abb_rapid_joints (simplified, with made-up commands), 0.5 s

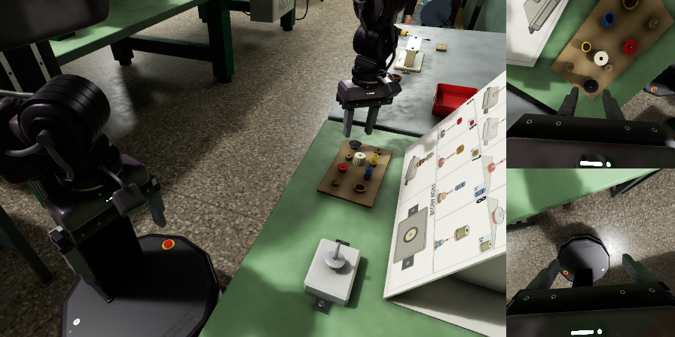R joints -12 -9 -11 119 -30 -112 38, 362 -100 119, 0 0 -100, 0 -100 0, 110. L joints 87 61 -122 77 -56 6 65, 470 451 59, 0 0 -100, -68 -73 0, 42. Torso joints 797. Base. Camera 696 -209 490, -50 59 -63, 79 62 -4
T_ROB_R: MoveAbsJ [-11.6,-9.2,-11.0,119.4,-30.4,-112.4,37.5], v10, fine, tool0;
T_ROB_R: g_MoveTo 110.0;
T_ROB_L: MoveAbsJ [87.4,61.3,-121.8,77.2,-56.5,5.7,64.8], v10, fine, tool0;
T_ROB_L: g_MoveTo 42.1;
Set_torso [797.2];
Set_base [0.0,0.0,0.0];

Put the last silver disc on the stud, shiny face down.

T_ROB_R: MoveAbsJ [-11.6,-9.2,-11.0,119.4,-30.4,-112.4,37.6], v10, fine, tool0;
T_ROB_L: MoveAbsJ [86.7,61.0,-121.7,76.8,-55.8,5.6,64.9], v10, fine, tool0;
